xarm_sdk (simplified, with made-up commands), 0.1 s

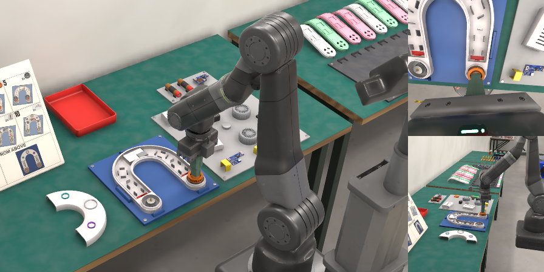R 397 10 49, 0 0 -100, 18 -98 0, 0. Base. Camera -643 893 1259, 59 -51 -62, -62 -78 6
arm.set_servo_cartesian([397.1, 10.4, 49.0, -179.9, 0.1, 10.5])
arm.set_gripper_position(0)
base.move(0.0, 0.0, 0.0)

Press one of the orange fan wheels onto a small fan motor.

arm.set_servo_cartesian([397.2, 10.4, 50.0, -180.0, 0.0, 10.5])
base.move(-0.1, 0.1, 0.0)
